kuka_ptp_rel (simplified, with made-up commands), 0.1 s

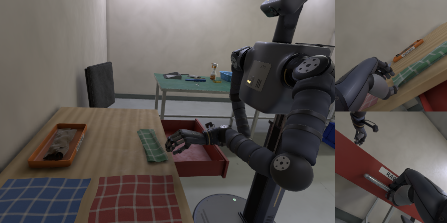R joints -26 36 -73 84 -115 -96 135, 163 -186 707, 87 0 -50, 50 0 87, 0, tips 15 38 125, 21 54 127, 5 47 124, -13 51 122, -27 58 109. L joints 38 37 -92 119 -41 -83 96, 473 80 845, 64 -3 -77, -77 3 -64, 26, tips 15 -27 124, 21 -68 125, 4 -68 125, -12 -68 121, -27 -70 109. Torso joints 699. Base. Camera 650 769 1279, -19 -91 -36, -98 17 9

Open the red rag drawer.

R: GRIP(1.5)
R: SET_thumb({thumb_x 0.0, thumb_y -1.5, thumb_z 0.1})
R: SET_index({index_x 0.0, index_y 3.2, index_z 0.7})
R: SET_middle({middle_x 0.0, middle_y 1.6, middle_z 0.0})
R: SET_ring({ring_x 0.0, ring_y 1.4, ring_z 0.0})
R: SET_little({little_x 0.1, little_y 1.4, little_z 0.0})
L: GRIP(26.3)
